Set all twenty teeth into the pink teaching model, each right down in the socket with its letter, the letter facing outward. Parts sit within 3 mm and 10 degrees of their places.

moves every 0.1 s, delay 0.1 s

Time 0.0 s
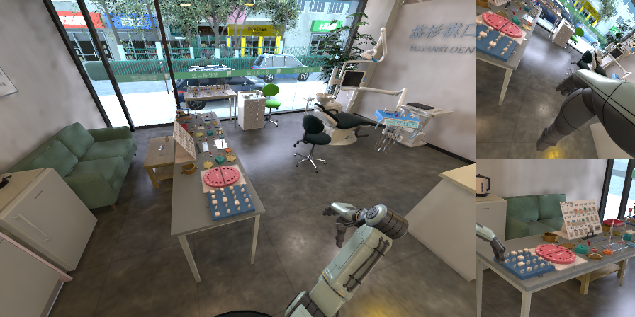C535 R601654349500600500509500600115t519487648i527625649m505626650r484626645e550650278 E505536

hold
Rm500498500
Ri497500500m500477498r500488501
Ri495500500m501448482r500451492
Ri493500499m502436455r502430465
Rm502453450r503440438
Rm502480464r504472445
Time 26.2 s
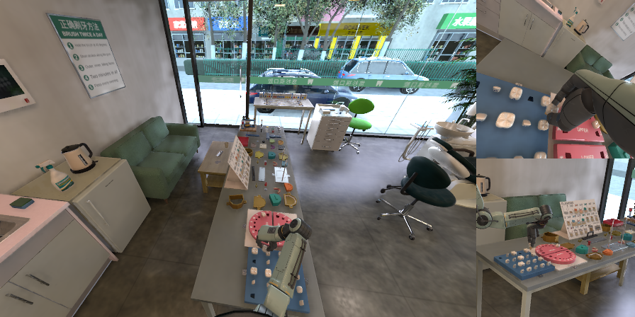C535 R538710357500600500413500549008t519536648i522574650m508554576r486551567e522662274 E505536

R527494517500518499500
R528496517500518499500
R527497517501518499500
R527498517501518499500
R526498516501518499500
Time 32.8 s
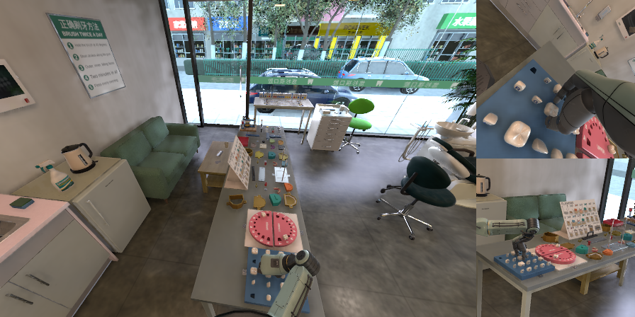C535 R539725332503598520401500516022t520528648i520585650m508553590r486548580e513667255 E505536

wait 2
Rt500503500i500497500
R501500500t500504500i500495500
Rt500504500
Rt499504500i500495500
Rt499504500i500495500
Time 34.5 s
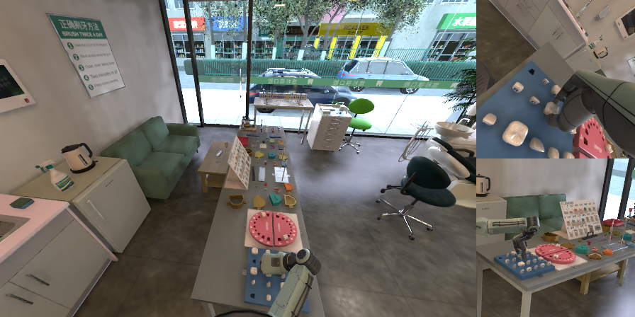C535 R539721332503598521401500516012t519534648i521577650m509552581r486549572e513667255 E505536

R505480511500511500500t502516496m500500496r500501497
R509482518500517500500
R511486523500521500500
R513489526500524500500m500502498r500501498
R514491529501527500500
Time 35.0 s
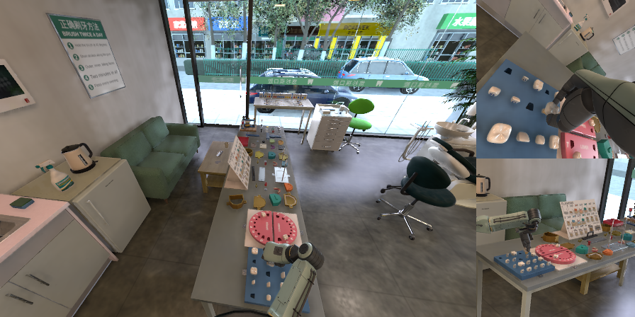C535 R544712341509598518410500544012t520534648i521577650m509552577r486550569e514667256 E505536

R515492531501529500500
R516493532501530499500
R516495531501530499500
R515496530501528499500
R514498528501526499500
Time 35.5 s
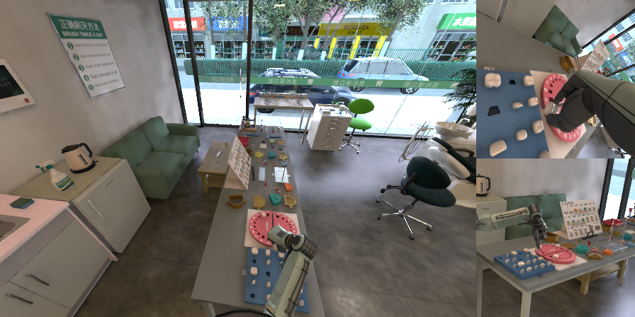C535 R552708356517598511443500582013t520534648i521577650m509554575r486551567e515667259 E505536

R513499526501524499500
R511500523501522499500
R510501521501520499500
R510503519501518499500
R509505517500516499500
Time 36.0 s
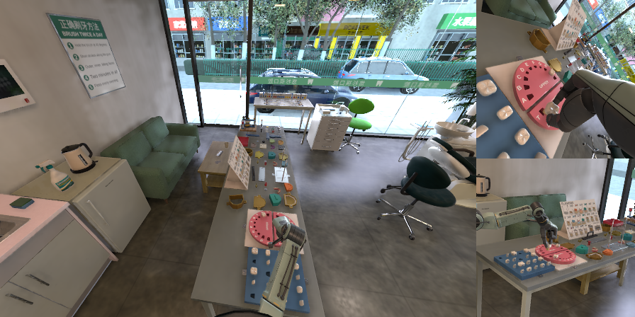C535 R560708371520598503487500599013t520534648i521577650m509554575r486551567e516665265 E505536

R506509512500512500500
R503514506500506500500
R501517501500502499500
R500514500
R500509500
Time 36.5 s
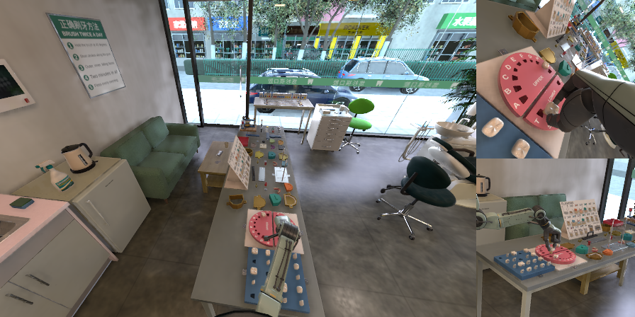C535 R562714375521598499502501600013t520534648i521577650m509554575r486551567e516664269 E505536

R500504500
hold
hold
hold
R499502499t503521494i503480494r500501500
R499505499t503523493i503479493
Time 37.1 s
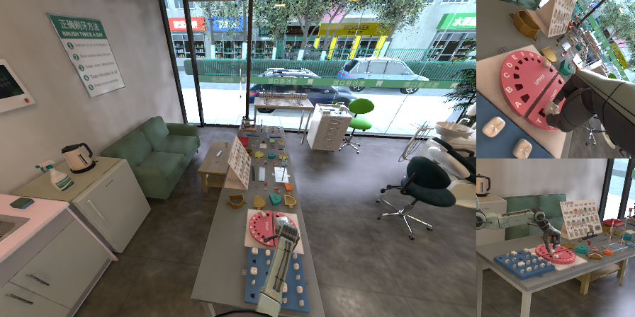C535 R562716375521598499502500600013t520534648i521577650m509554575r486551567e516664268 E505536

R500507500
R500507501i504478493
R500507500
R500508500
R500508500
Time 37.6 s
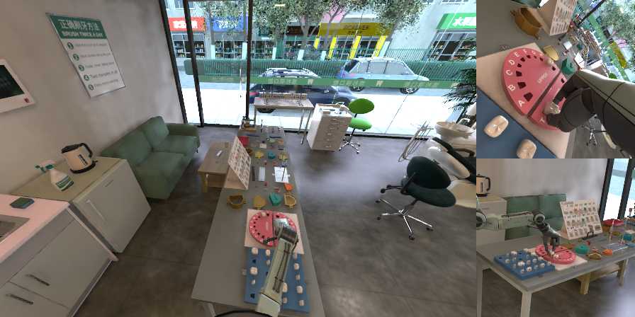C535 R562720375521598499502500600012t520534648i521577650m509554575r486552567e516665268 E505536

R500508500
R499510499
R499511500
hold
R500504499
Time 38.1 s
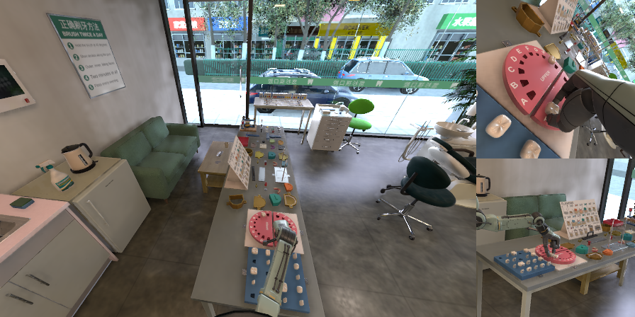C535 R562724375521598500502500600012t519534648i521577650m509554575r486552567e516665268 E505536

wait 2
Rt504517495i502484495
R499503500t501506499i500494499
R499502500t500499500i500501500
hold
R500501499
R500498499t501500500i500501500
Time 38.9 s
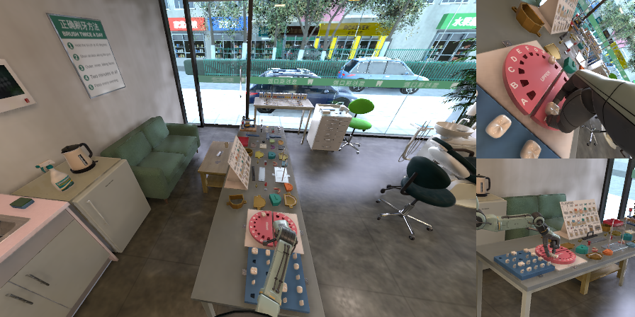C535 R562723375521598500502500600015t519532648i521578650m509554575r486552567e516665268 E505536

R500493500t500498500i500503500
R500486500t500493500i499507500m500499504r500498503
R497481497500497500500t500494500m500498508r500497507
R493480492500493500500t500497500i499504500m500498509r500497508
R487484487500487500500m499499508r500498507
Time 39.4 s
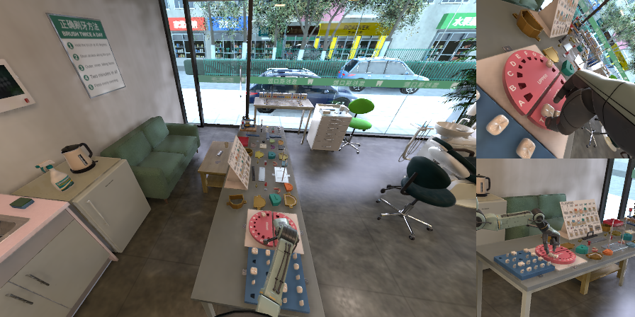C535 R561717374521598500499500600024t519526648i520586650m509553581r486549572e515665267 E505536

R482490482500482500500m499500506r500500505
R479494477500478500500m500500503r500500504
R476495474500475501500m500501503
R473497472499472501500
R472499471499471501500
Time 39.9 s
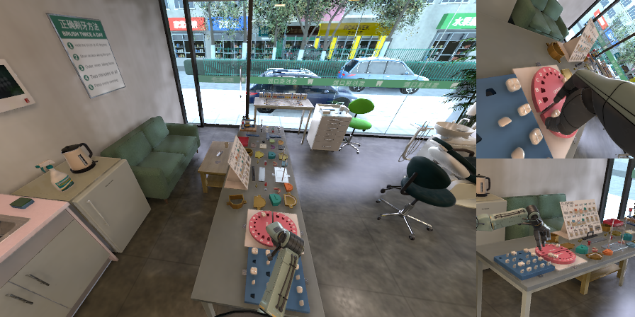C535 R550712363520598509460499592023t519526648i520586650m508552589r486548579e512667259 E505536

R472500471499471501500
R473501471499471501500
R474502473499472501500
R476504475499474500500
R478504477499477500500
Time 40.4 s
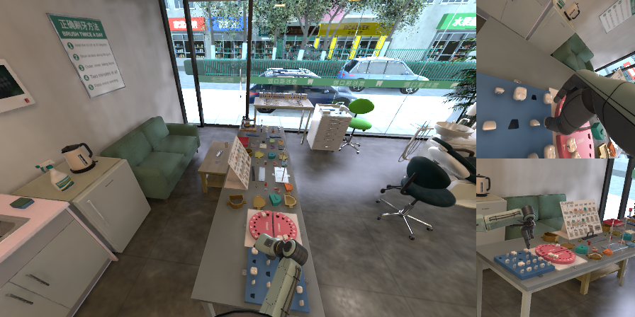C535 R534712347513598518418500558024t519526648i520586650m508553590r486548580e509668253 E505536

R480505478499479501500
R482507481499481501500
R484509483499482501500
R486513486499485501500
R490516490499490500500
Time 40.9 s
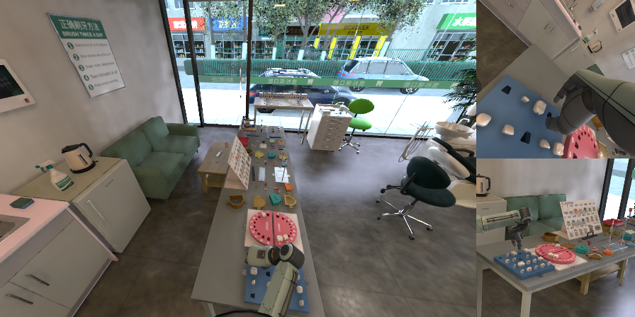C535 R524716337505598521403500523024t519526648i520586650m508553590r486548580e507668250 E505536

R495518494499495500500
R498517498
R500515500
R500511500500500500500
R500505500
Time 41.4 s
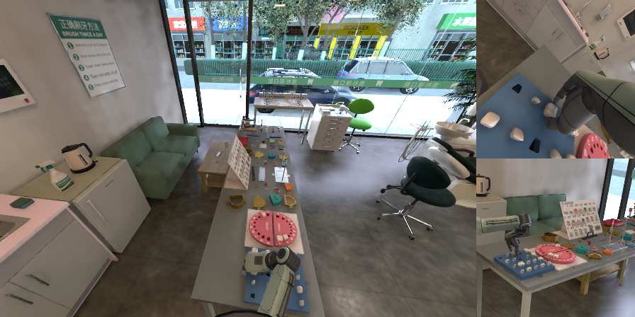C535 R522725335503598520401500517024t519526648i520586650m508553590r486548580e507668249 E505536

hold
hold
Rt500503500i500496500
R501501500t500505500i500495500
Ri500495500
Rt500504500i500494500
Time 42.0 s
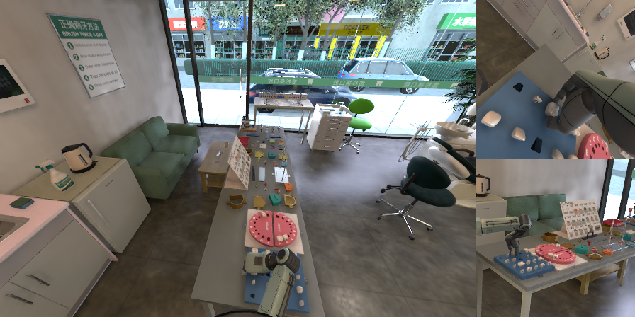C535 R522725335503598521401500517019t519530648i520583650m508553590r486548580e507668249 E505536

Rt500499500i500494500
Rt500499500i500498500
Rt501506499i501494498m500500499r500500499
Rt502515497i502489497m500499496r500500496
Rt502518496i502485496
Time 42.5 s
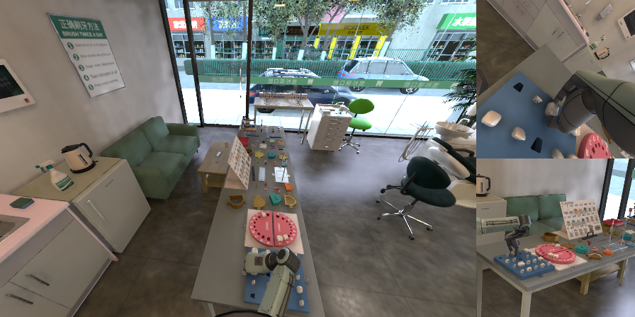C535 R522725335503598521401500517016t519530649i520579650m508553589r486548579e507668249 E505536

Rm500500496r500500496
R500497500t501517496i502484496m500500496r500500497
R500493500m500500496r500500497
R500488500m500500496r500501497
R500482500
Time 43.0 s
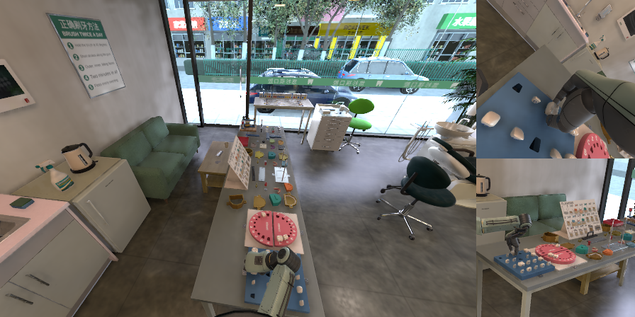C535 R522723335503598520401500517014t519532649i520579650m508552582r486548573e507668249 E505536

R502479504500504500500m500500496r500501497
R506480510500512500500
R508484515500518500500i503484495m500500497r500501497
R510488519500522500500m500501498
R512490521500525500500
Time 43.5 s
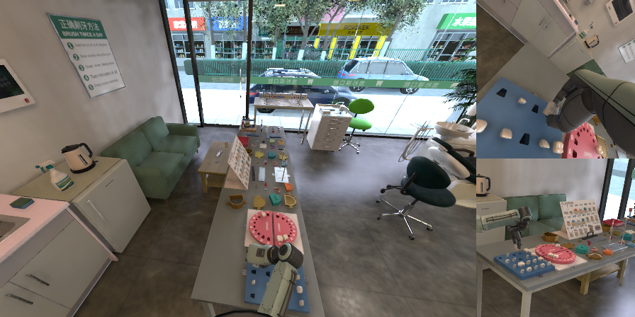C535 R524714339507598520405500532014t519532649i520579650m508552578r486550569e507668249 E505536

R513491524500528500500m500501499r500502499
R514492526501530500500
R514493526501531499500
R515494526501532499500
R515496527501531499500
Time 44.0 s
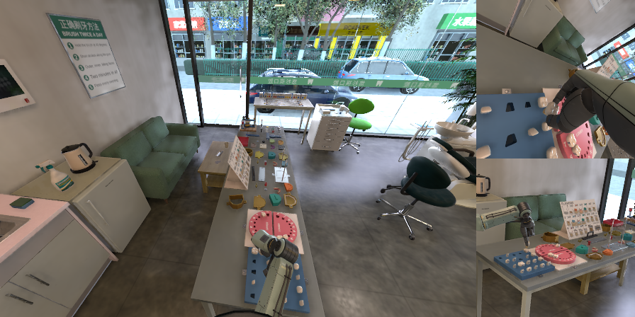C535 R532709352516598512436501577015t519532649i521579650m508554576r486552567e507668250 E505536

R515497526501530499500
R514497525501529499500
R513498523501527499500
R512500522501525499500
R511501520501523499500
